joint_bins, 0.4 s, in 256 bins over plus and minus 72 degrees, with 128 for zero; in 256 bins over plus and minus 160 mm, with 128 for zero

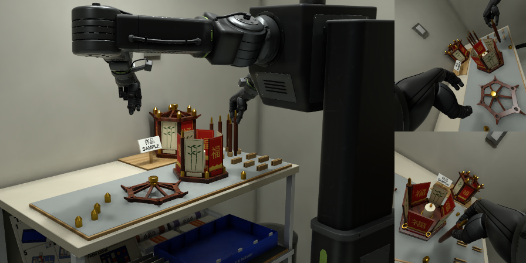R joints 93 46 -115 129 36 -68 106, 455 -111 208, 1 14 -99, 100 -6 0, 4, tips 13 27 105, 13 50 106, 6 37 55, -9 34 50, -17 32 47. L joints 117 81 -124 122 91 -45 -2, 450 274 285, 0 0 -100, -76 65 0, 43, tips 12 -11 104, 20 -67 105, 6 -67 105, -8 -34 55, -18 -33 50. Torso joints 824. Base. Camera -704 883 507, 79 -57 -22, -58 -81 0

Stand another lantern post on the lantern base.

142 90 116 123 143 116 171 0 128 128 128 128 128 128 128 128 128 128 128 128 128 128 128 128 128 128 128 128 127 128 137 128 128 128 128 128 128 128 128 128 128 128 128 128 128 128 127 128 128 128
